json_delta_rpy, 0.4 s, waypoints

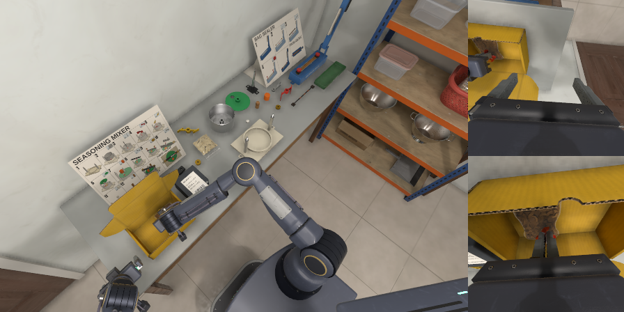R 594 45 63, 44 -1 -90, 1 100 0, 3. L 495 271 219, 50 0 -87, 0 100 0, 110. Base. Camera 196 99 1151, 31 -38 -87, -73 -68 4

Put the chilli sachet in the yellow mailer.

{"right": {"position": {"x": 0.2, "y": -0.9, "z": -1.2}, "rotation": {"roll": 0.1, "pitch": 0.0, "yaw": 0.0}, "grip": 0.37}, "left": {"position": {"x": 0.1, "y": -0.1, "z": -0.2}}, "base": {"forward": -0.1, "left": 0.2, "turn_left": 0.0}}
